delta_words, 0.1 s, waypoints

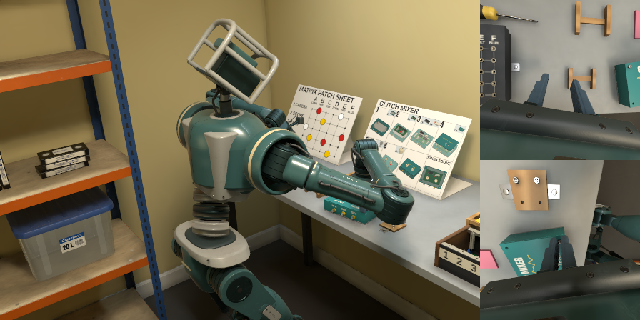R 338 771 1433, -1 100 2, -69 1 -73, 7. L 171 714 1749, 43 89 17, 37 0 -93, 40. Base. Camera 828, -3 37 93, 100 9 0

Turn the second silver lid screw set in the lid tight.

R left 1 cw 17 open 7 L right 0 tipaway 0 B500500500
